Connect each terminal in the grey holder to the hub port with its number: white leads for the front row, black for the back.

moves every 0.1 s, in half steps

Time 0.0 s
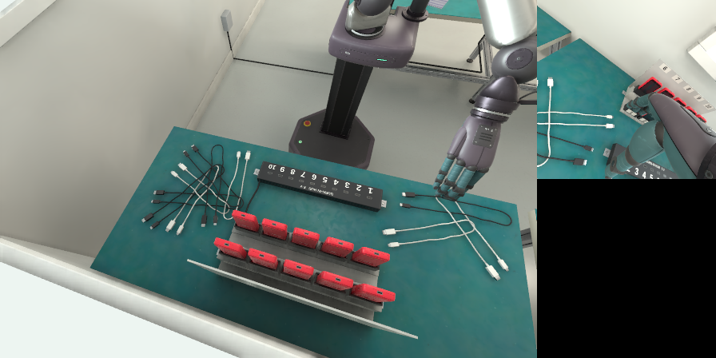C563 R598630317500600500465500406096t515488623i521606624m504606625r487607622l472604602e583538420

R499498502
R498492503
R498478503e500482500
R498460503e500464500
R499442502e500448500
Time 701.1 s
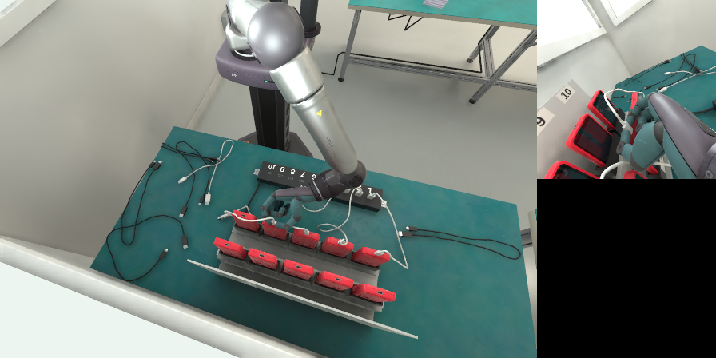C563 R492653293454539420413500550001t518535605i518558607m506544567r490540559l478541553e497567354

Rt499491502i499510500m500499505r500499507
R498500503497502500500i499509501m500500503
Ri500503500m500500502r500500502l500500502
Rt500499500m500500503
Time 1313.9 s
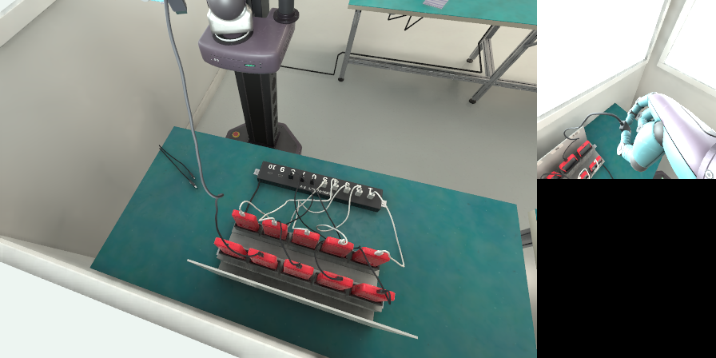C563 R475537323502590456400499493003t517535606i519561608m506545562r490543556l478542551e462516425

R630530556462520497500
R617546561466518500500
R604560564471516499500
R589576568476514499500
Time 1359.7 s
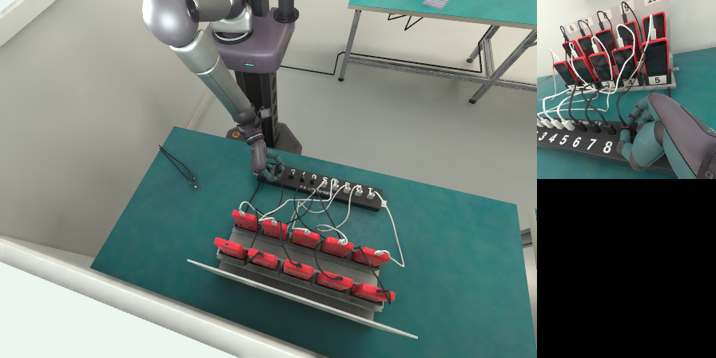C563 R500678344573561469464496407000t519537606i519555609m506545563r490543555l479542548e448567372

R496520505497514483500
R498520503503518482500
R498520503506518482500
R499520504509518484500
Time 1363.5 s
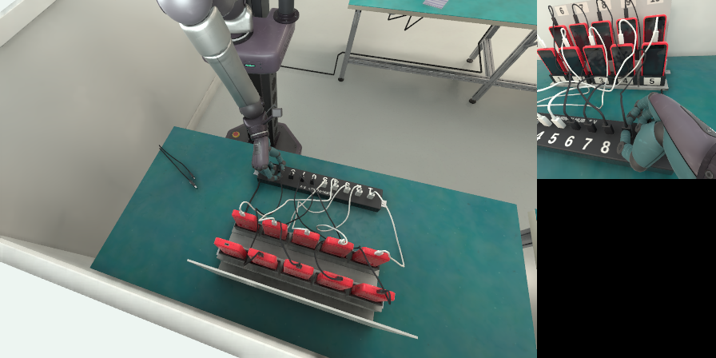C563 R499677344560574471459498409000t518536606i519555609m506544567r490542560l479540554e457558376

Rt501506497i501494496
R499502502t501509496i501491495m500501499r500500499l500500499
R499504502m500500497r500501497l500501498
R499506502502496497500t501510495i502490494m500500497
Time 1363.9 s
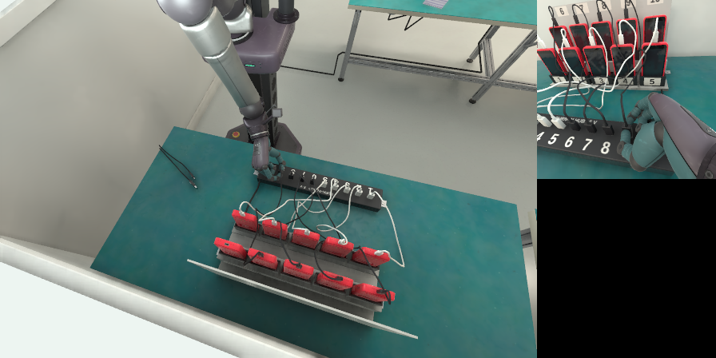C563 R499677344560574471459497409000t518536606i519555608m507544566r490542558l478541553e457558376

R496508502505490494500t502512494i503488493m500500497r500501497l500501498
R496510502508488496500t502514493i503487491m500501498
R498510503507490500500t502515492i504485490
R499510504506494505500t502517491i504483489
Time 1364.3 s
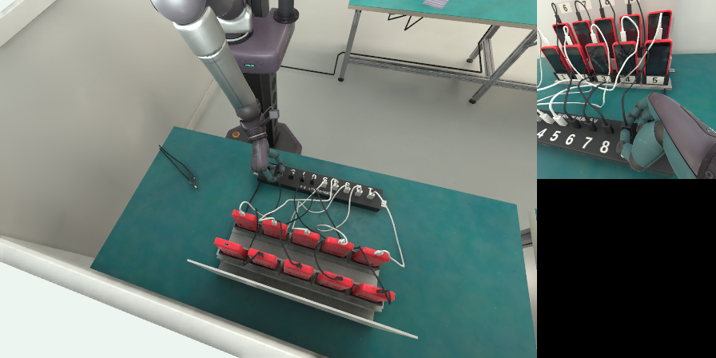C563 R499678344563574476464501407000t520536606i519555608m507545563r490543556l478542551e454557376

R501512506502500507500t501519489i504482487
R501510506498508509500
R501510506494512508500
R501512506491516506500
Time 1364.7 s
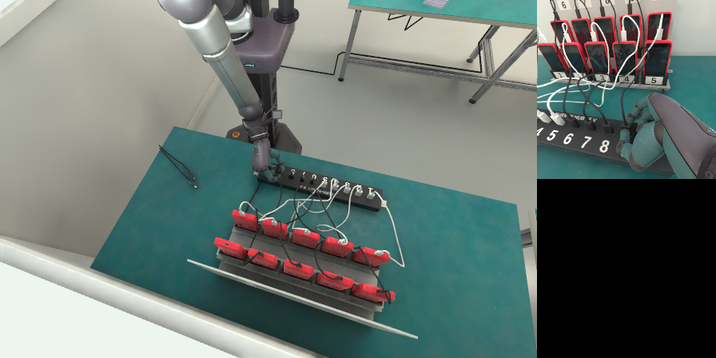C563 R499678344559576473461498408000t520536605i519555608m507545563r490543556l478542551e457557376

R500512507490516503500
R500514507491516498500
R498512506492512497500
R496510505495506494500
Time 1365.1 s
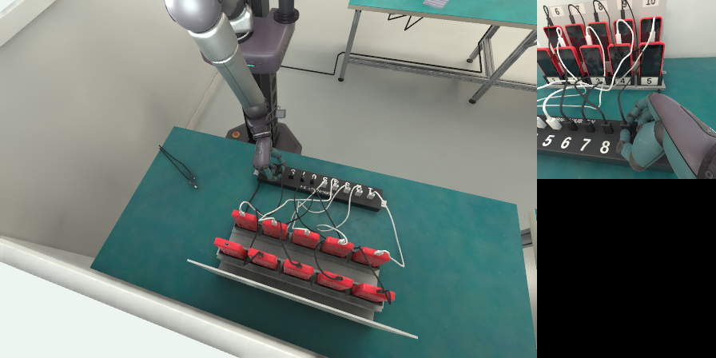C563 R499679344557575465454494411000t519536606i519555608m507545563r490543556l478542551e460560374

R496508505499500492500
R495506504503492490500
R496504502506488492500
R496504502507490498500
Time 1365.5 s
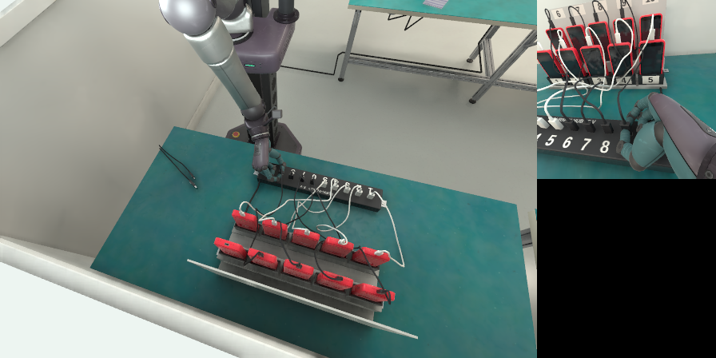C563 R499679344561572468457496410000t519536606i519555608m507545563r490543556l478542551e457562374

R498504503505494504500
R499504504504498505500
hold
hold
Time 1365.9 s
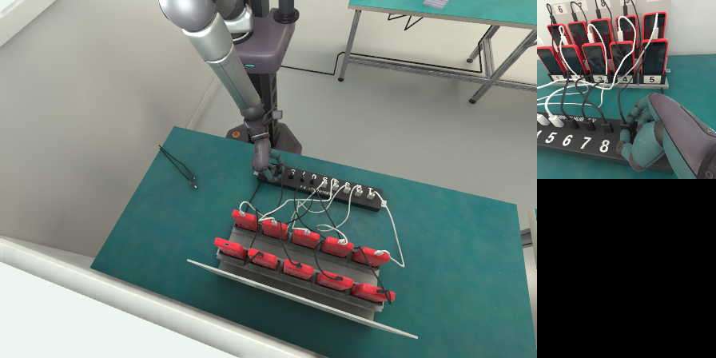C563 R499679344560574470458497409000t519536606i519555608m507545563r490543556l478542551e458560374

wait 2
R498502503
R499500502t501514492i503486491
Rt500505497i501495497
Rt500499500i500501500
Rt500497500i500503500
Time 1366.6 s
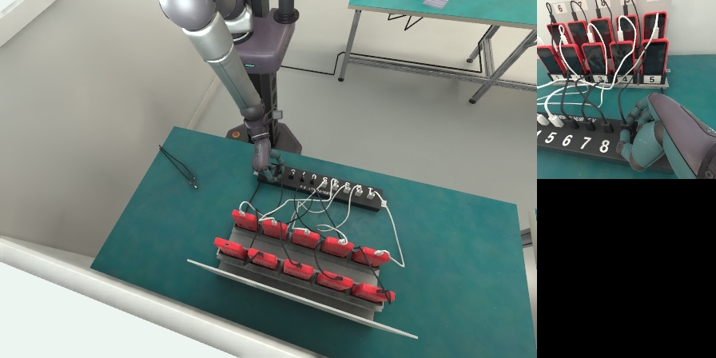C563 R499679344560574471458497409000t519536606i519555608m507545563r490543556l478542551e458559375

Rt500495500i499506500
R500498503t499493501i499508499m500499505r500499502l501498502
Rt499497501i499505500m500498507r500498506l501497503
Rt499500500m500498507r500499505l500499504
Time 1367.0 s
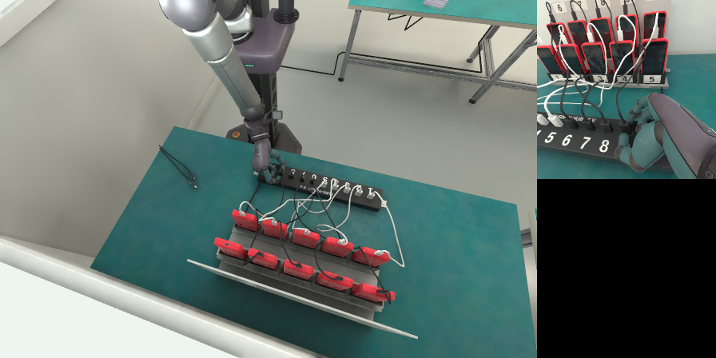C563 R499679344560574471458498409008t519530607i518563608m507543567r490542559l479540553e458560375

R498496503498498499500m500500506l500499503
R495482504500494497500t499501500r500500502
R494468505499488494500r500500502l501500502
R492456504499484492500m500500501r500500502l501500502
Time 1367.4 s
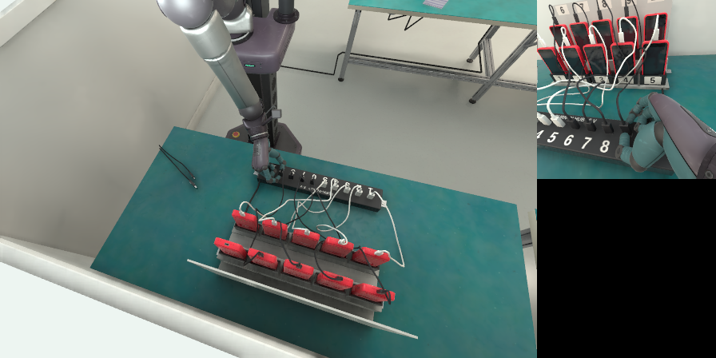C563 R499678344561574472461498408007t518531606i518563608m507543573r490541563l478539556e456558375

R492456504500484490500r500500502
R495468504500488493500l500500502
Rr500499501
R498492503r500499501l500500502
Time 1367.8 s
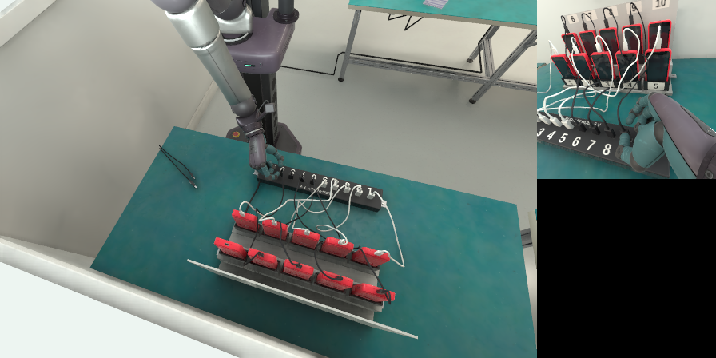C563 R499672345566571476467499406007t517531607i518563608m507543574r490541565l479539558e451553379

Rr500499501
hold
hold
R503506500498510499500t500499500
R506514499498518499500
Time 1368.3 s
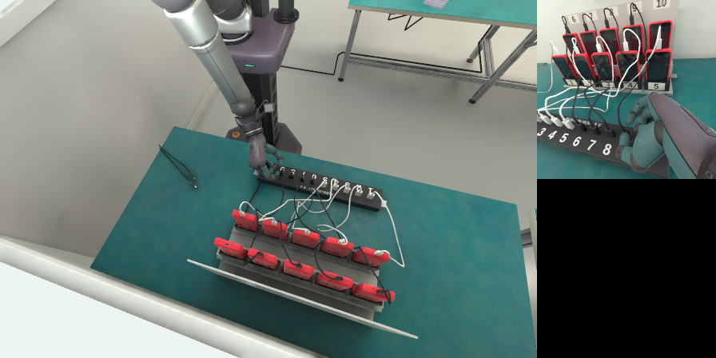C563 R498672345566571476467499406007t517531607i518563608m507543574r490540566l479539560e451553379

R510522500498520499500
R508522499
R507520500
R504514501
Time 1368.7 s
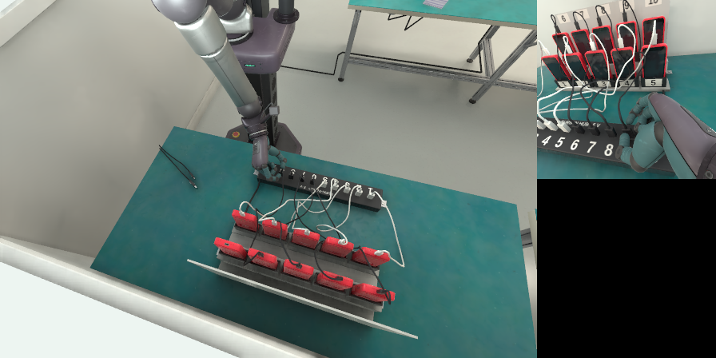C563 R500675344564571470459499409008t517530607i518563608m507543574r490540566l479539560e454558376

hold
hold
hold
Rt500505500i501494500
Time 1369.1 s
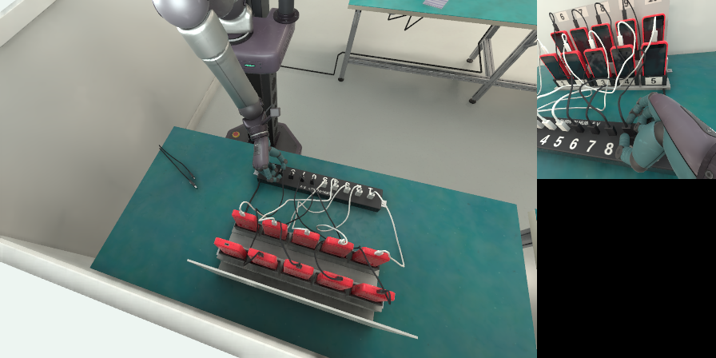C563 R500677344564571470459499409007t517530607i518563608m507543574r490540566l479539560e455559375

hold
Ri501494500
Rt500502500i500494500
Ri500494500
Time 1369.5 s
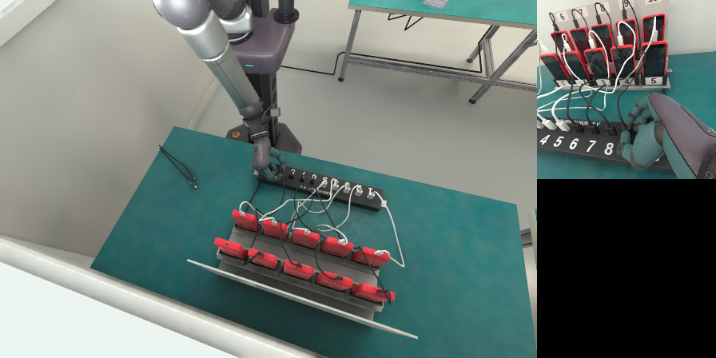C563 R500677344564571470459499409000t517535607i518555609m507543574r490540566l479539560e455559375

Rt500498499i500499499
Rt501501498i501498497m500500499r500500499l500500499
Rt501503497i501497497m500500497r500500497l501500497
Rt501504498
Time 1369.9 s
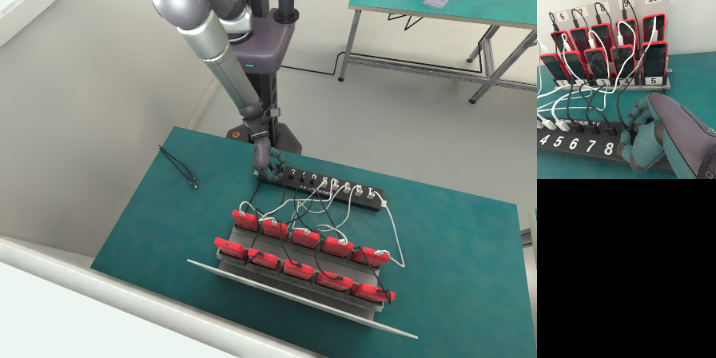C563 R500677344564571470459499409000t518535605i519555608m507543572r490540564l479539558e455559375

R496498502i500496499m500500497r500500497l501501497
R495498504t500503499m500500497r500500497l501500497
R492498504m500500497l500500498
R492500504i501496498m500500497r500500497l500500498
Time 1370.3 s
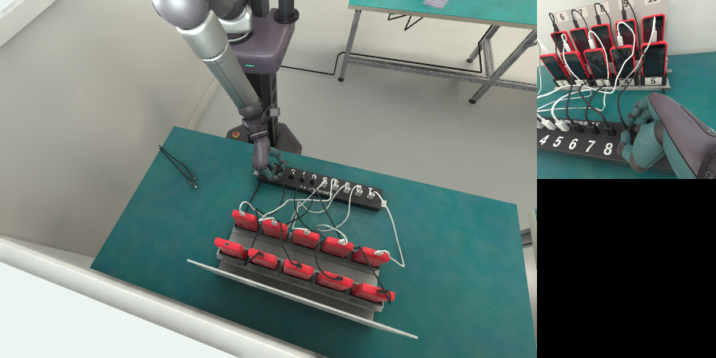C563 R500677344564571470459499409000t518535606i519554608m507543568r490540561l479539555e455559375

hold
R495500504m500501498r500501498l500501498
hold
hold
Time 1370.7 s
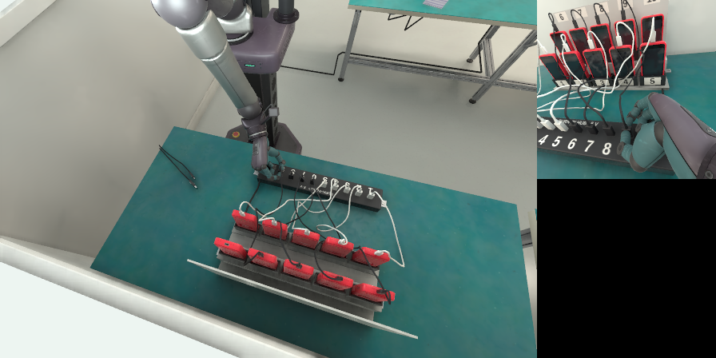C563 R499677344564571470459499409000t518535606i519554608m507544566r490541558l479540553e454559375

Rm500501499r500501499l500501499
hold
hold
Rt500508496i501492495m500499500r500501500l500500501
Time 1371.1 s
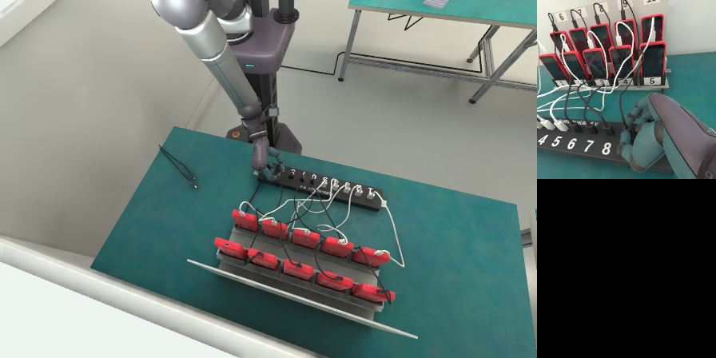C563 R499677344564571470459499409000t518535606i519554608m507545565r490542557l478541552e454559375

Rt502514493i503486491
Rt502518490i504483488
Ri504483487m500501499r499501499l501501499
Rt502519489i504481486m500501498
Rr500501498
Rl500500499
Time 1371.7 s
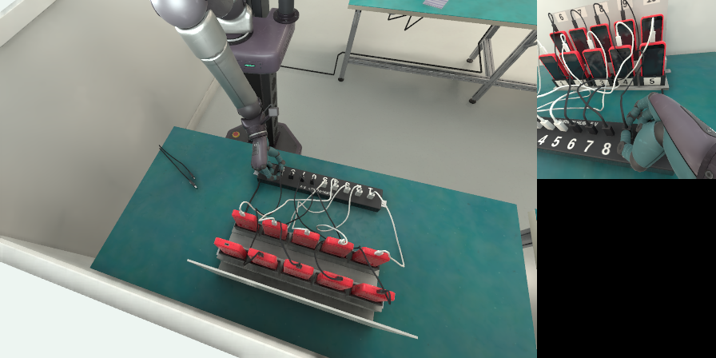C563 R499677344564571470459499409000t518536606i519554609m507545563r490543556l479542552e454559375

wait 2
R500502503
R498504503
R498506503
R498508503
R498510503499500494500
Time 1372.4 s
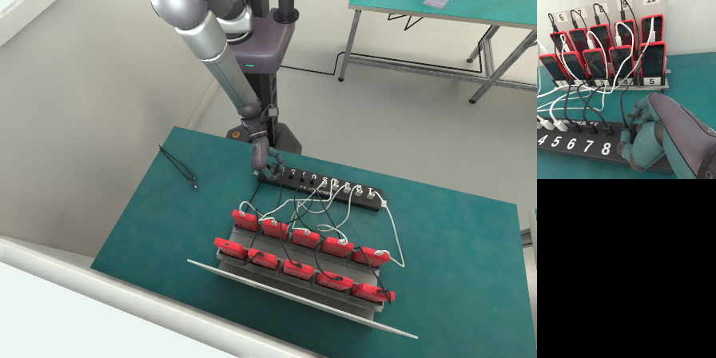C563 R499677344564570470459499409000t518536606i519554608m507545563r490543556l478542551e454559375

R498512503
R499512504501500498500
R500512503504500505500
R499512504502500504500
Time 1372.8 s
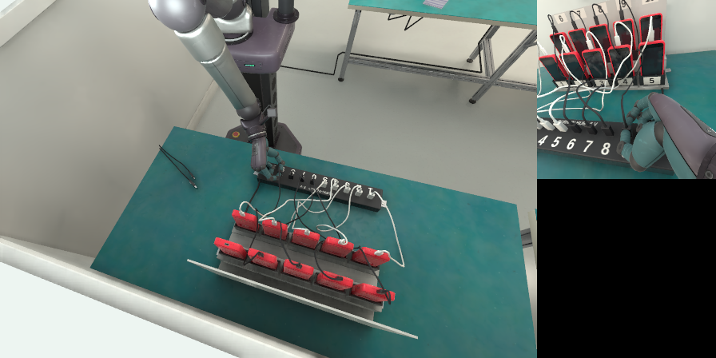C563 R499677344565570470459499409000t518536606i519554608m507545563r490543556l478542551e453560375

R499510504500500497500
hold
R499506504501500498500
R502506504
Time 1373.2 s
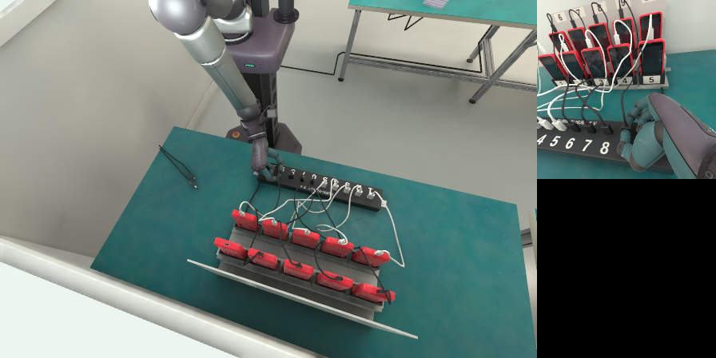C563 R499678344565569469458499409000t518536606i519554608m507545563r490543556l478542551e453561374

hold
hold
hold
hold
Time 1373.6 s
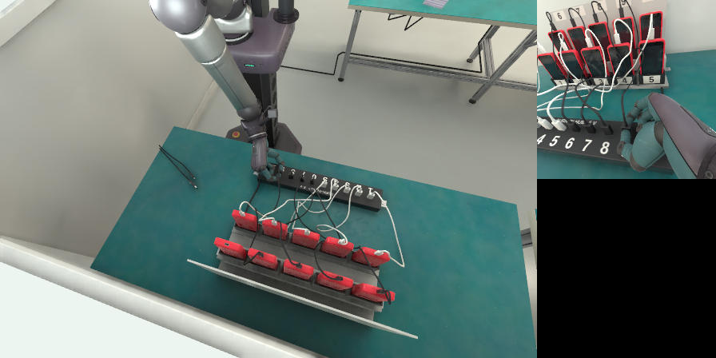C563 R499678344565570470458499409000t518536606i519554608m507545563r490543556l478542551e453561374

hold
R502502504
R502500504
hold
Rt501514493i503485490
Rt501505498i501494497
R502500504t500499500i500501500
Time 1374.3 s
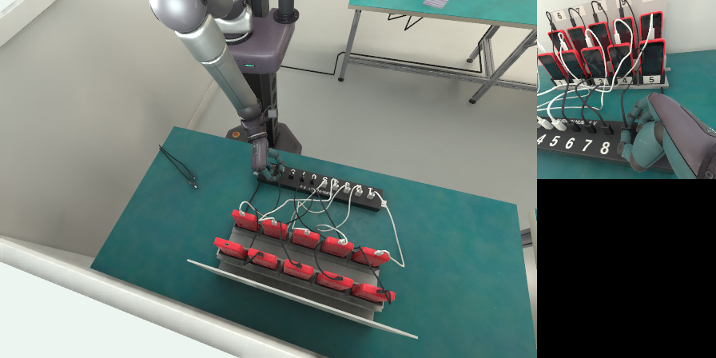C563 R499678344565570470458499409000t518536606i519554609m507545563r490543556l478542551e453560374

Rt500497500i500503500
Rt500494500i500505500
R500500503499500502500t500493501i499509499m500499505r500498504l500498504
Rt500498500i499506499m500498507r500499503l500499503e508498499
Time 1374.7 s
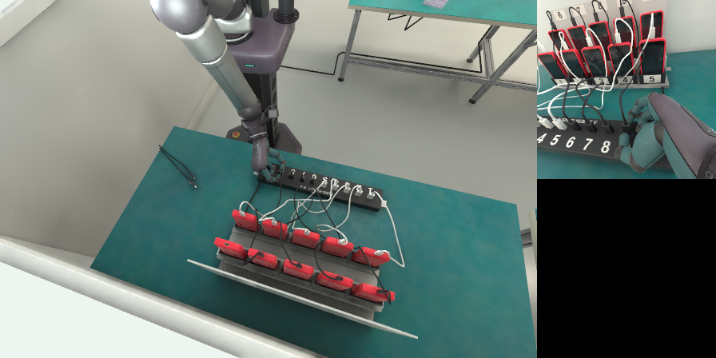C563 R499678344564570470458499409008t518529606i519562608m507544566r490542558l478540553e454561374

Rm500498508r500498507l501498506
R499496502500498500500i499500500m499500506r500499504
R496484502500494500500r500500504l501499504
R496472502501490498500t499501500m500501502r500500502
